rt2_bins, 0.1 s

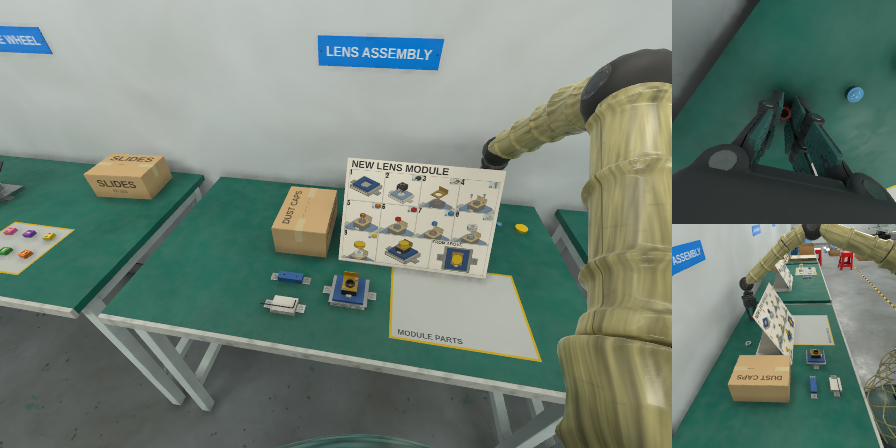R 806 -697 22, 0 1 -100, -100 -10 0, 14. Base. Camera 132 -22 667, 73 -19 -65, -25 -97 0

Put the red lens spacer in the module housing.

0 128 128 140 128 128 128 255 128 128 128
